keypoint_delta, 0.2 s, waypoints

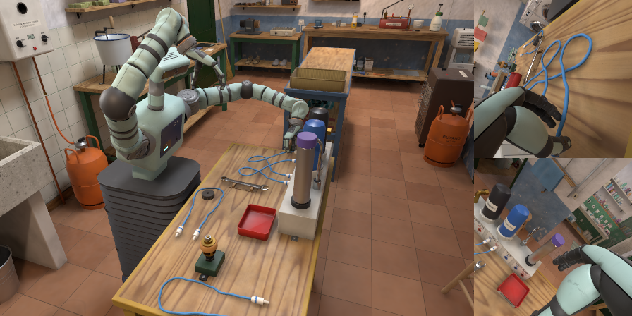R -99 317 1005, 0 100 0, 95 0 -30, 81, tips 13 -10 103, 18 89 104, 3 90 105. L 243 756 1360, 18 97 -16, 67 0 75, 22, tips 13 -22 105, 20 -57 105, 5 -56 105. Base. Camera 1662, -1 50 86, 100 2 0

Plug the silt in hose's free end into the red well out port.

R500500500499500500499500500 L500503500503499503497500496t500500500i500500500m500500500 B500500500
